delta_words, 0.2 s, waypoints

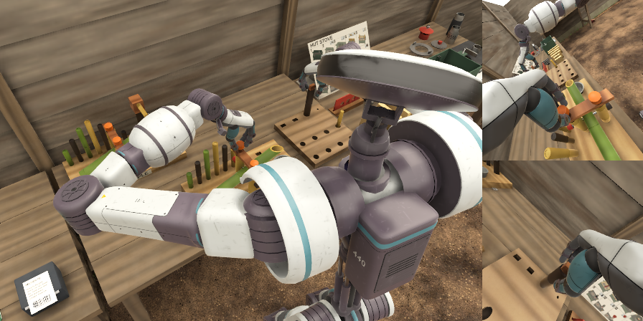R 322 1029 1302, 1 100 1, -75 0 66, 45, tips 21 25 153, 30 91 154, 5 91 154. L 8 954 901, 1 100 0, -84 1 -55, 19, tips 21 -37 153, 30 -76 154, 5 -77 154. Base. Camera 1985, 1 76 65, 100 -1 0

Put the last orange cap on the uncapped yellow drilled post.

R right 0 tipaway 0 open 1t500500500i500500500m500500500 L down 8 near 2 tipaway 0 close 14t502476492i499514495m501509496
